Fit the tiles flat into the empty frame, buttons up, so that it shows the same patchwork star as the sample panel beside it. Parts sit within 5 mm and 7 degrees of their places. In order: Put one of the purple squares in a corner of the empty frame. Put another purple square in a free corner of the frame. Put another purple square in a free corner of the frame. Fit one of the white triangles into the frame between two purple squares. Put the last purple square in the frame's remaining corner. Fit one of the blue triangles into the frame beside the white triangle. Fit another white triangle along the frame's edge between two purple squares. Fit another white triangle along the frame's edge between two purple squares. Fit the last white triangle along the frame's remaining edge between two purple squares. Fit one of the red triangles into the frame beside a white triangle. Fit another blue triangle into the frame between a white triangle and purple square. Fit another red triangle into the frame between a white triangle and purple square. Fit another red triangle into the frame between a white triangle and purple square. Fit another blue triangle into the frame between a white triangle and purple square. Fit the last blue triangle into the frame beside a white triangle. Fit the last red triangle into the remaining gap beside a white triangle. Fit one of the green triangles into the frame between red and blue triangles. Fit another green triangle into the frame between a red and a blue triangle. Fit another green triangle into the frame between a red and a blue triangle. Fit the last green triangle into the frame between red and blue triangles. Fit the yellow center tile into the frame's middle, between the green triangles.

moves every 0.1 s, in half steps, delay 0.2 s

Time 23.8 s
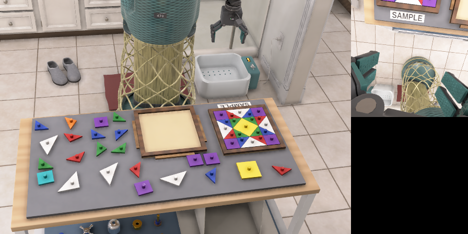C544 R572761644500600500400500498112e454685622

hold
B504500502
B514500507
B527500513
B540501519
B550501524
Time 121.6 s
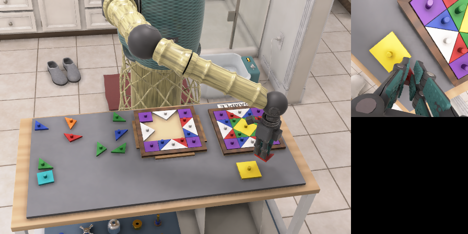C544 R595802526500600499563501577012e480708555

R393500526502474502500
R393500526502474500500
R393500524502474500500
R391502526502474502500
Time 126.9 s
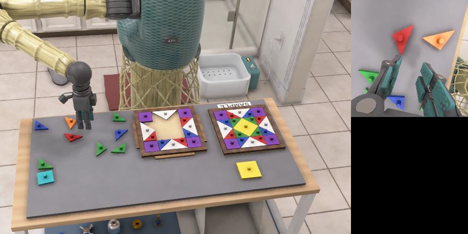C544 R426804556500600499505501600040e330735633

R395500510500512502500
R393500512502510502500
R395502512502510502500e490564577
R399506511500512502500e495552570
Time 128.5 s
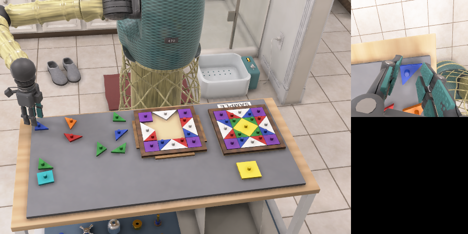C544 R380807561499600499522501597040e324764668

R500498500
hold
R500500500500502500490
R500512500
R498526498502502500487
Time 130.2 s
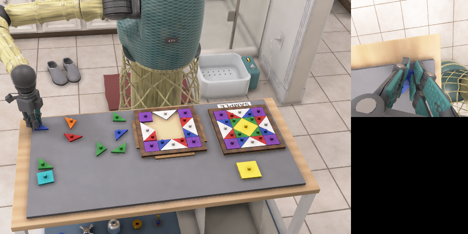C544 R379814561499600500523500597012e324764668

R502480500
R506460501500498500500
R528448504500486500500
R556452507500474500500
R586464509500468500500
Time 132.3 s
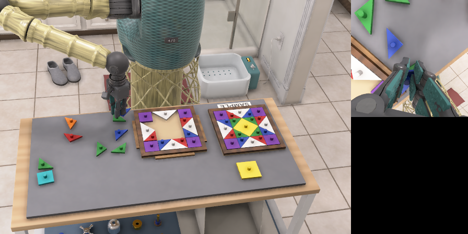C544 R468802571499600499430500572012e359709594

R612500511500466498500e610470418
R612498511500466498500e615478425
R610500511500466498500
R606504510500466498500
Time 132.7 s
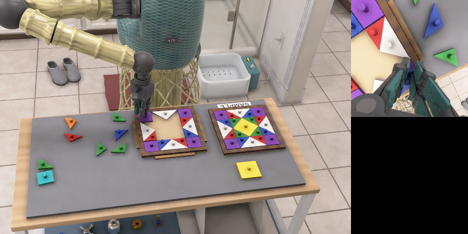C544 R492803574499600500415499553012e382702576

R602508510500466498500
R584512507500470498500
R560516505500474498500
R532512503500484498500
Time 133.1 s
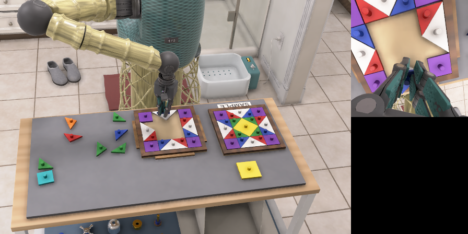C544 R514804577499600500405499530012e405699564

hold
hold
hold
hold
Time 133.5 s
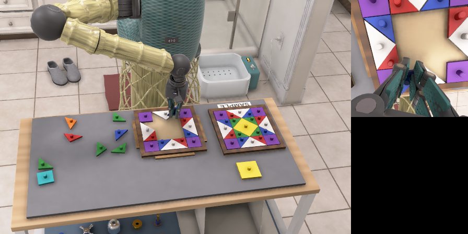C544 R519806577499600500402500521012e409700562

hold
R500500500
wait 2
R498512500
R498524500
R500528500
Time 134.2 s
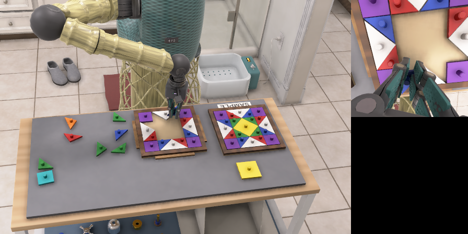C544 R519807577500600500402500521012e409701562

R500524502
R501516504e501514494
R501508504498500500500
R501504504
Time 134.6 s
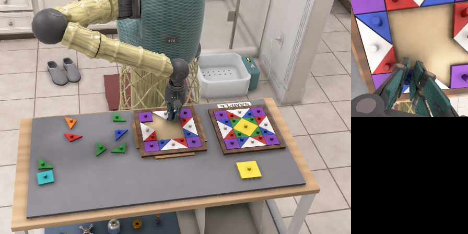C544 R519812578500600500402500521012e411704561

hold
hold
hold
R500500500500500500510
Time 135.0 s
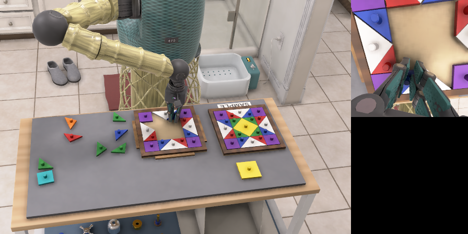C544 R519812578500600499402500521012e411704560

R500498502500500500507
hold
R500500500
R500498500
R502478500
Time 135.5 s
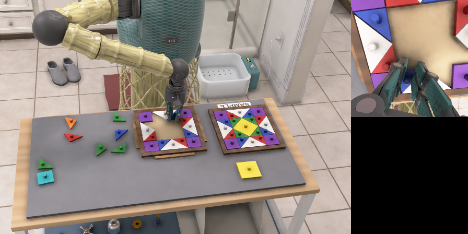C544 R519812578500600499402500521019e411704561

R496460499
R475462490
R447474476500500500521
R419486461
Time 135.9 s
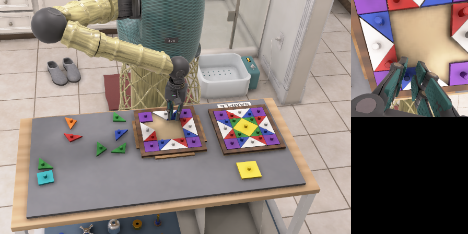C544 R518807578500600499402500521019e407701563

R404494455502498500500e387520549
R398496452e386528555
R396498452
R398500452
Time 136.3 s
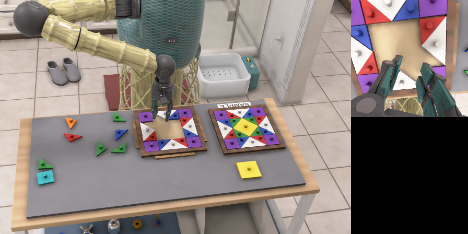C544 R501804569500600500402500520040e384704574

R398502452
R402504454
R407508457
R425514464e447532544
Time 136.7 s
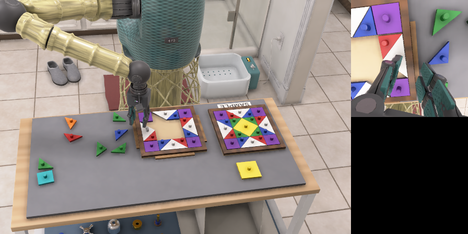C544 R478804559500600500402500520040e364709588

R445518473500498502500
R472514486
hold
hold
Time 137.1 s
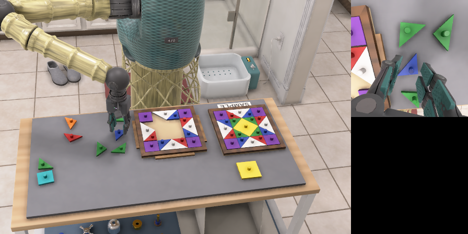C544 R463807552500600500402500519040e356715595

R502498500
R500500500498500500490
R502512498
R504522499498502502493
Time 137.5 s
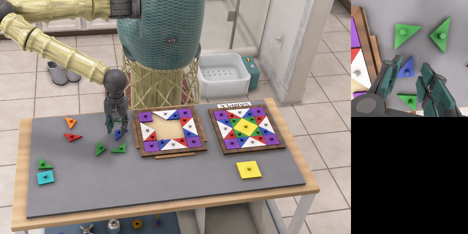C544 R463807552500600500402500519039e356715595

R502528498
R500526500500500500500
R500518502
R500510500
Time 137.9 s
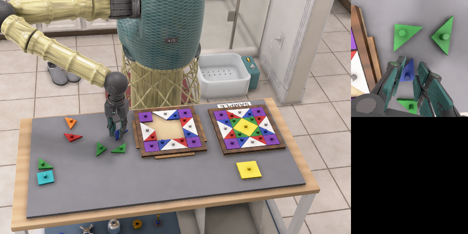C544 R463812551499600499402499520027e357716593

hold
R502500500
R502500502500500500490
R500500500500500500473
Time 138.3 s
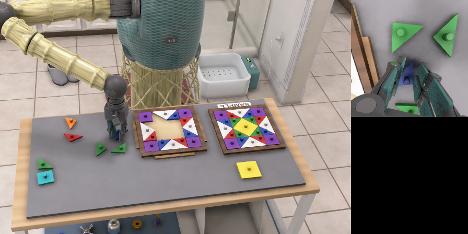C544 R463814551499600499402500520027e357717593

hold
hold
hold
hold
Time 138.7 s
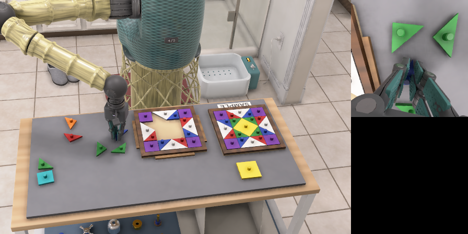C544 R463814551500600499402500520012e357717593

R502478502
R504456503500502500500
R507448505500516500500
R513452508500530500500
R520466513500538500500
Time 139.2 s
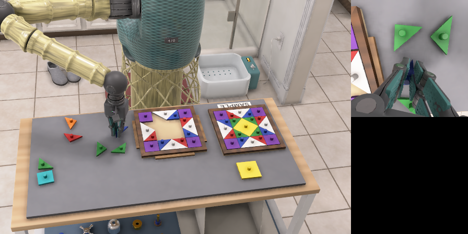C544 R464807552500600499403500524012e356714595

R526480516500540500500e516488488
R528492518502540500500e517492484
R528498518502538500500e519492483
R526500518500538500500
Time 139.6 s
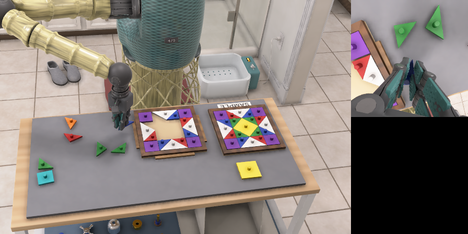C544 R469802555499600499414500551012e359711593

R526500516500538500500
R526498516500538500500
R526500516500538500500
R526500518500540498500
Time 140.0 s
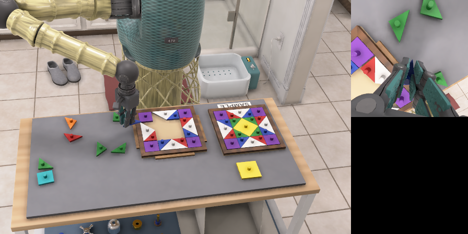C544 R474802559499600499432500573012e363708589

R526500518500540498500
R526498518500538500500
R528498516500538500500
R528500516500538500500e521494483
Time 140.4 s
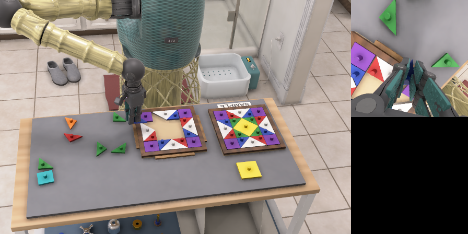C544 R479802563499600499456500590012e368705586

R526500518500538498500
R526500518500538498500
R526500516500540500500
R526502516502540500500
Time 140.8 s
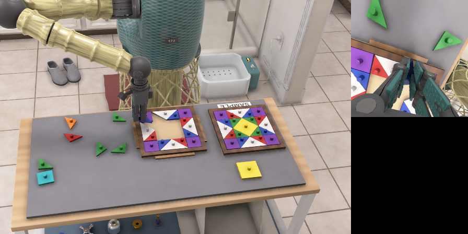C544 R485802566500600499483501599012e373703583

R524508516502538500500
R518516513500534498500
R515520510500530498500
R507512505500518500500
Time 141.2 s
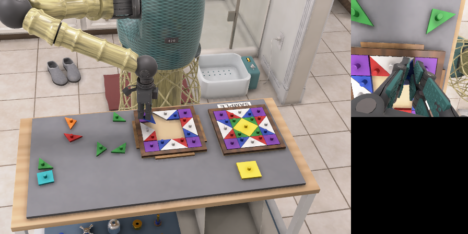C544 R490804569499600500511500599012e378701579

hold
R500500500500502500500
hold
hold
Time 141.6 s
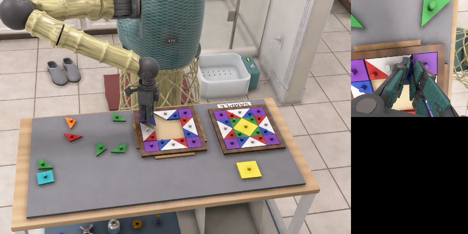C544 R491806570500600500520500598012e380702578

R502512500
R502524498498500502500
R502528498e506520487
R500524500e499516492
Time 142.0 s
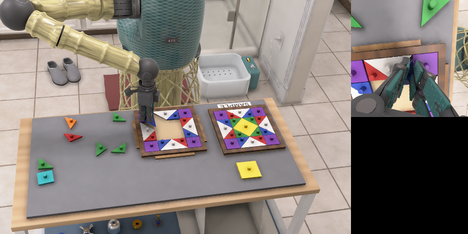C544 R491809570499600500520500598012e381703577

R496516501
R496508501
R498502502
hold
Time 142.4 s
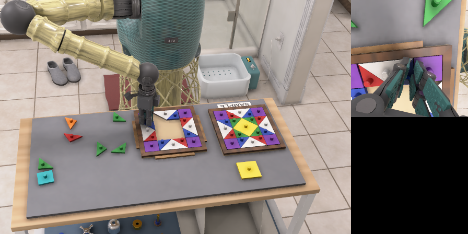C544 R490812570499600499520501598012e381705576

R500500500
R500500500
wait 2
R500500500500500500510
R500500500500500500507
hold
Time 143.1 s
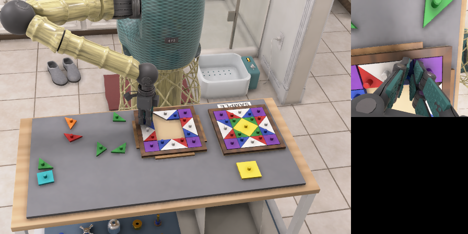C544 R490812570499600499520501598012e380705576

hold
R502488500
R502468502
R488458498500506500500
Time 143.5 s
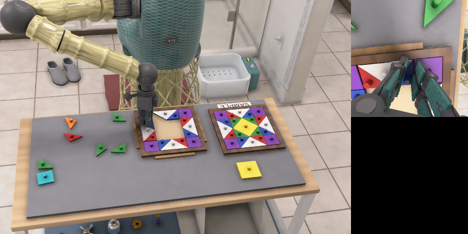C544 R490812570499600499520501598019e380705576

R463466490500518500500
R438480484500526500521
R418490479500528500500e418524562
R406494477500530500500
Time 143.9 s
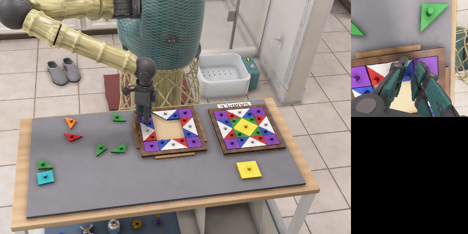C544 R485805568499600499528501596019e371703584

R404498477500530500500
R404500477500530500500
R405500475500530502500
R403500475500528502500
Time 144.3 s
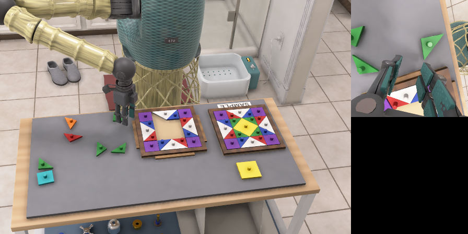C544 R465804563500600500549500587040e353711600

R405500475500528502500
R405500475500530502500
R403500473500530502500
R407502475500530502500
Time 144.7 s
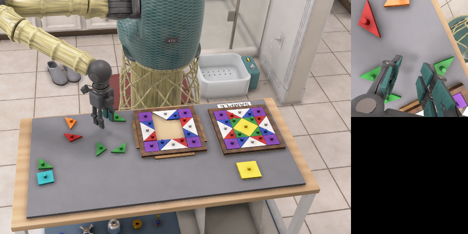C544 R444804558500600500566500575040e339721617

R409506476500530502500
R420512480500528502500
R438518484500526502500
R461516488500518502500
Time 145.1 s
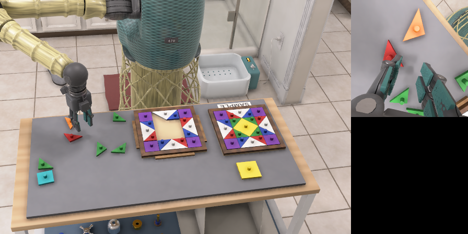C544 R424805553500600500581500558040e331732631

R485508494500508502500
hold
R502498500
hold
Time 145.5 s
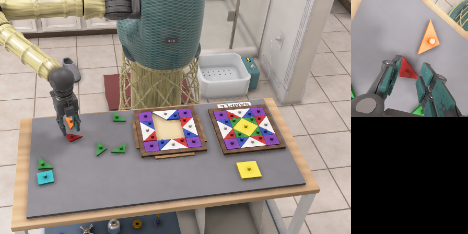C544 R417808551500600500587500549040e330734634

hold
R500510500500500500490
R498520500502502502487
R498526500
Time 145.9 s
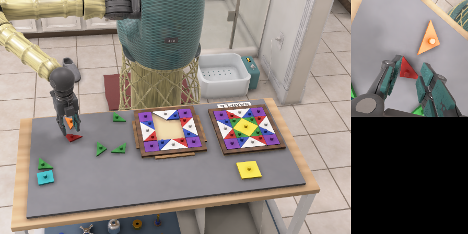C544 R417808551500600500587500549039e330734634

R500526500500500500500
R502518502
R502510502
hold
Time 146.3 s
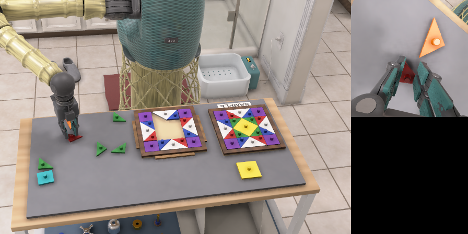C544 R416814551499600500587501549027e330734632

hold
R500498500500500500473
R500498500
hold
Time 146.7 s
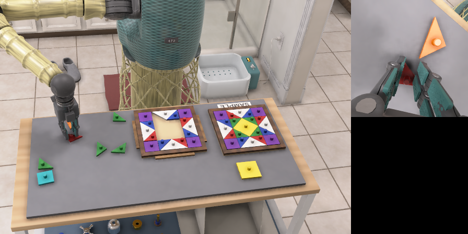C544 R416814551499600500587501549027e330734632

hold
R502500500
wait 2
R502478500
R506458503
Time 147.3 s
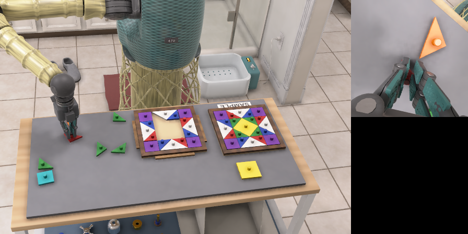C544 R416814551499600500587501549012e330734632

R527448510500506500500
R552454520500512500500e509482479
R577466526500512500500
R592482534502512500500
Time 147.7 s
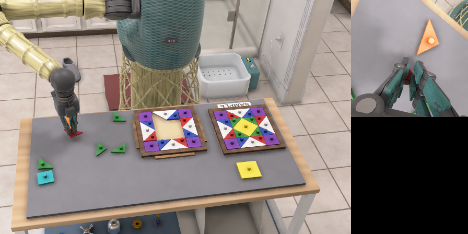C544 R420806552499600500589501546012e331732631

R597492537502514500500
R599498538500514498500
R599498538500514498500
R599498538500514498500
